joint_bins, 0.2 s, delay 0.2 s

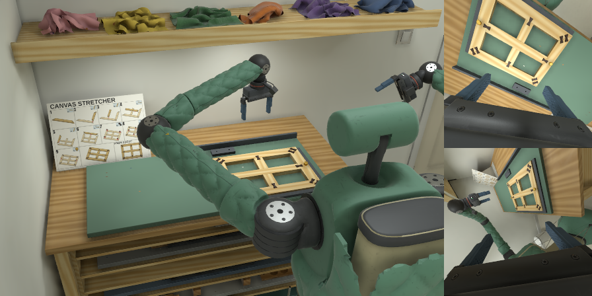R joints 82 83 -65 109 -34 75 -146, 631 -419 361, 3 86 -50, -10 -50 -86, 110. L joints 98 33 -81 100 98 -102 -97, 766 70 297, 0 0 -100, -26 97 0, 110. Torso joints 581. Base. Camera -743 615 1168, 81 -22 -55, -25 -97 0

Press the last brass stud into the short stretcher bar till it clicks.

128 128 128 128 128 128 128 255 128 128 128 128 128 128 128 255 128 128 128 128
